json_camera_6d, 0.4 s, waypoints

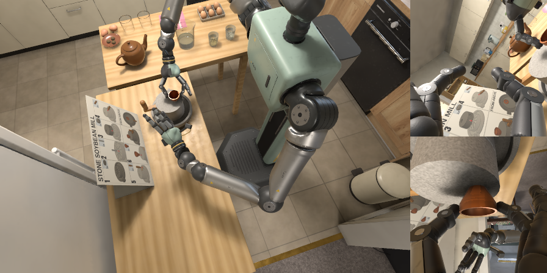R -155 -213 1105, 9 90 43, 99 -12 3, 51, tips 0 -36 145, 23 77 145, 0 33 147, -23 81 144. L -192 -98 954, -50 -85 15, 27 2 96, 37, tips 0 28 145, 23 -102 129, 0 -27 146, -23 -101 131. Base. Camera 1065, -4 -41 -91
{"right": {"position": [-0.155, -0.213, 1.105], "rotation": [-0.076, -0.423, 0.903, 0.993, -0.117, 0.029], "gripper": 0.051, "thumb": [0.000, -0.036, 0.145], "index": [0.023, 0.077, 0.145], "middle": [0.000, 0.033, 0.147], "ring": [-0.023, 0.081, 0.144]}, "left": {"position": [-0.192, -0.098, 0.954], "rotation": [0.825, -0.522, -0.218, 0.266, 0.018, 0.964], "gripper": 0.037, "thumb": [0.000, 0.028, 0.145], "index": [0.023, -0.102, 0.129], "middle": [0.000, -0.027, 0.146], "ring": [-0.023, -0.101, 0.131]}, "base": [0.000, 0.000, 0.000]}

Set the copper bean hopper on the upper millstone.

{"right": {"position": [-0.157, -0.234, 1.081], "rotation": [-0.076, -0.424, 0.903, 0.993, -0.117, 0.028], "gripper": 0.068, "thumb": [0.000, -0.045, 0.145], "index": [0.023, 0.088, 0.139], "middle": [0.000, 0.042, 0.147], "ring": [-0.023, 0.090, 0.139]}, "left": {"position": [-0.190, -0.093, 0.943], "rotation": [0.826, -0.520, -0.219, 0.266, 0.017, 0.964], "gripper": 0.037, "thumb": [0.000, 0.029, 0.145], "index": [0.023, -0.101, 0.130], "middle": [0.000, -0.027, 0.146], "ring": [-0.023, -0.103, 0.129]}, "base": [0.000, 0.000, 0.000]}
